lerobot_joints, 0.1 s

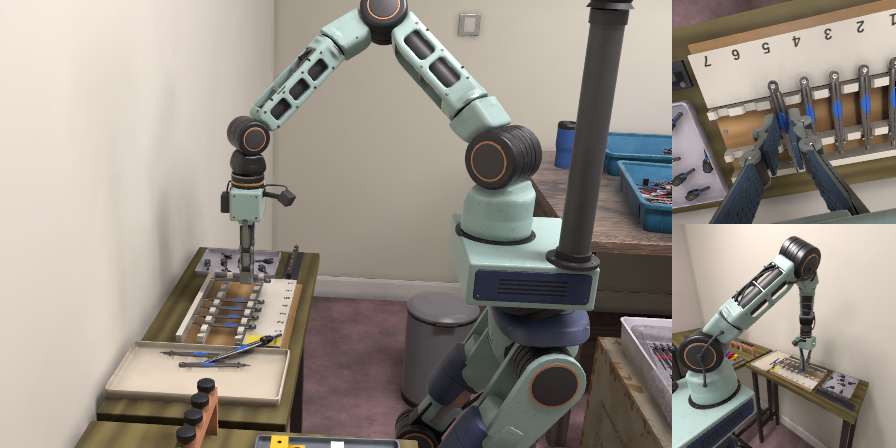R joints 40 46 45 107 -45 46 27, 507 -47 872, 1 1 -100, -4 100 1, 13. Torso joints 368. Base. Camera 300 1355 1471, 2 -94 -33, -100 -3 4
{"j1.pos": 40.3, "j2.pos": 46.3, "j3.pos": 45.5, "j4.pos": 107.0, "j5.pos": -45.0, "j6.pos": 45.9, "j7.pos": 26.8, "grip.pos": 9, "t1.pos": 368.2, "forward.pos": 0.0, "left.pos": 0.0, "turn_left.pos": 0.0}

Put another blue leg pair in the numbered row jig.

{"j1.pos": 39.3, "j2.pos": 46.7, "j3.pos": 43.5, "j4.pos": 107.1, "j5.pos": -45.2, "j6.pos": 44.7, "j7.pos": 30.1, "grip.pos": 6, "t1.pos": 368.3, "forward.pos": -0.1, "left.pos": 0.0, "turn_left.pos": 0.0}
